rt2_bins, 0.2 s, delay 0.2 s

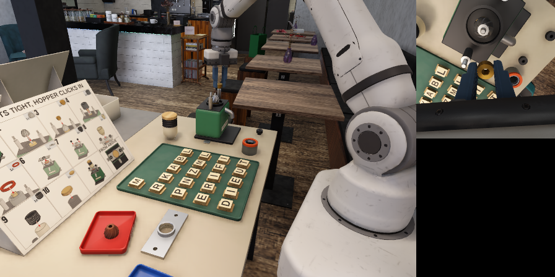R 591 -322 222, 0 0 -100, -63 -78 0, 21. Base. Camera 107 525 500, 47 -75 -46, -84 -54 2

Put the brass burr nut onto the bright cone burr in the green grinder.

0 131 126 119 128 127 130 231 128 128 128
